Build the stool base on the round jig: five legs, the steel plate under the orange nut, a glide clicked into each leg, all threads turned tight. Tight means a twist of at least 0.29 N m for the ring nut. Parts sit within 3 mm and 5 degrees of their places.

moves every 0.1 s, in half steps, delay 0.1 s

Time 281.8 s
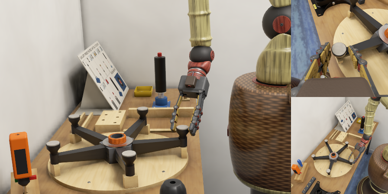C517 R524620569469569435409499542051e552468612

R504454502
R505428506
R508412512
R513402528
R519400544e602434487
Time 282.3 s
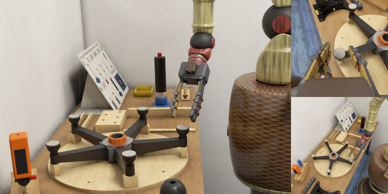C517 R525606570469569435409499543051e563456609

R523410552e606450483
R524426550e593468479
R518456537499498498500e551486489
R509484523
R503500510
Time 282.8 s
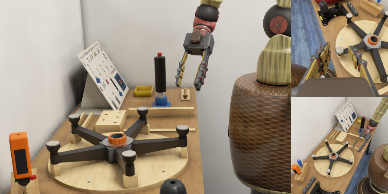C517 R531586581469569435409499542051e588443604

R501500504
hold
hold
hold
hold
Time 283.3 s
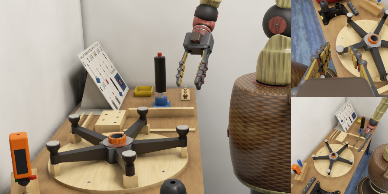C517 R531586583469569434409500542051e588443605

hold
hold
hold
hold
hold
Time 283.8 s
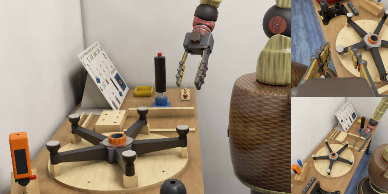C517 R531586583469569434409500542051e587443605

hold
hold
hold
hold
hold
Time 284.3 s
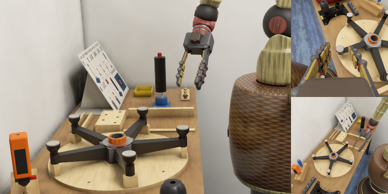C517 R531586583469569434409500542051e587443605

done
